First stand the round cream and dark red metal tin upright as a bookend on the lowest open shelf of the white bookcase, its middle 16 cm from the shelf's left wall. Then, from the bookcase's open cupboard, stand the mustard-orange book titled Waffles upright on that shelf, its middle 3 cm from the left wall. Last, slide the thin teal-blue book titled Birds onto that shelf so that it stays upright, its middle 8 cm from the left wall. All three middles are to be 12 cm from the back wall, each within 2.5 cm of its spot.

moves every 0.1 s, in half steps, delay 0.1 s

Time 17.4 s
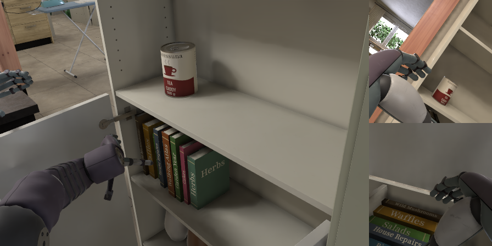C528 R448642462549552570418500557114t515475637i521609640m504609640r488610636l472611618e436580323 L378582455597504477477542412114t515524637i521391641m504391641r487390636l472389618e304584359

R495504506501500498500t500502501i500497500m500497500r500498500l500497502
R490510517504500498500t500511502i500488500m500488500r500488500l500483503e485496524
R484520535507498493500i500488500m500488500
R480532552510496493500t500514501i500488500m500488500r500489500l500489499
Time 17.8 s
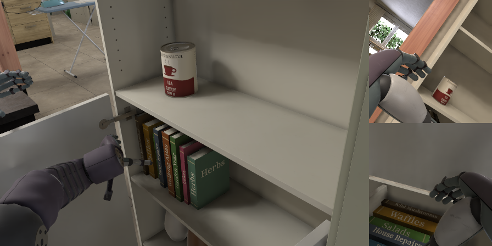C528 R447643464549551571418500557103t515483639i521601641m504601640r488602636l472598622e434580326 L378583455597504477478542412114t515524637i521391641m504391641r487390636l472389618e304584359

R484542563510494493500t500513500i500488500m500488500r500488500l500491499
R489548566509496494500t500512500i500488500m500488500r500488500l500489500
R499550566508496496500t500511500i500488500m500488500r500488500l500488500
R506552564t500512500i500488500m500488500r500488500l500489500
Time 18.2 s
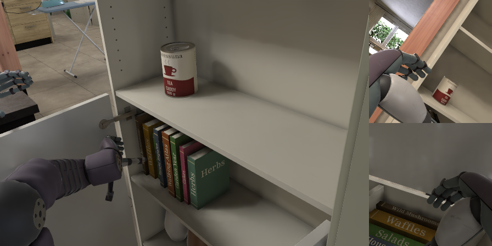C528 R445649474550545574417500556071t515499640i521585641m504585640r488587636l472584621e430579341 L378583455597504477478542412114t515524637i521391641m504391641r487390636l472389618e304584359

R513556561t500510500i500488500m500488500r500488500l500495500e501506594 L500498497
R515546551t500507500i500495500m500495500r500495500l500497500e497508579
R513536537t500499500m499500500r500496500e497508559
R509520519t500501500i500496499m500498500e503506534
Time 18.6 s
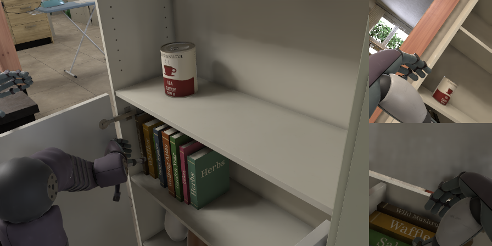C528 R446657483550543575417500555048t515511640i521574641m504574640r488575636l472576621e429580354 L378583455597504477478542412114t515524637i521391641m504391641r487390636l472389618e304584358

R504510508t500499500i500498500m500498500e503504517
Rt500501500m500499500e503500507
Rt500512499i500494499m500497499
Rt500501500i501500500m499500500
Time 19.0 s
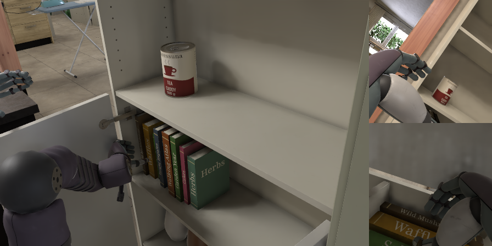C528 R447659485549543575416500555046t515510640i521571640m504573640r488573636l472576621e430580356 L378582455597504477478542412114t515524637i521391641m504391641r487390636l472389618e304584358

Rt500506500i500498500m500498500
Rt500495500i500504501m500501501
R501498498501500498500t500497500
R506498505501502498500m500501500
